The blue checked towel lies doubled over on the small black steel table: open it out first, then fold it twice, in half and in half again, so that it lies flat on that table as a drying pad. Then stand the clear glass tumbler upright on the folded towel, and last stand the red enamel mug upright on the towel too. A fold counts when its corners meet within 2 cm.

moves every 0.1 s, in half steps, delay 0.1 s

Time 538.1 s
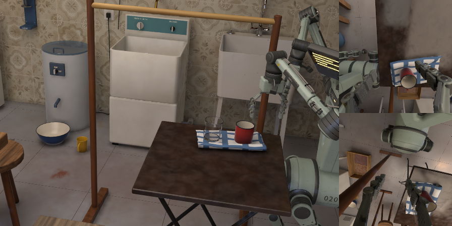C525 R640677706486599504483502402060e678601781 L603671629499600501400500492104e642645561

L500500500
hold
L500500500
hold
hold
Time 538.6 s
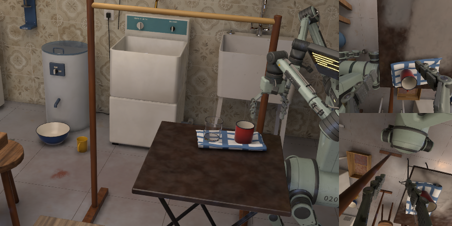C525 R640677706486599504483502402060e678600781 L604671628500600500400500492104e642644561

hold
hold
hold
hold
hold
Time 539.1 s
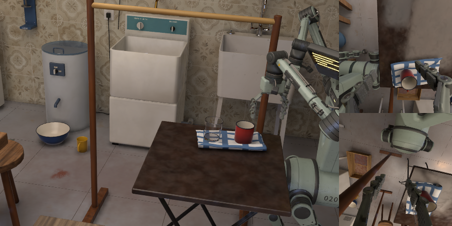C525 R640677706486599504483502402060e678600781 L604671628500600500400500492104e642644561

done
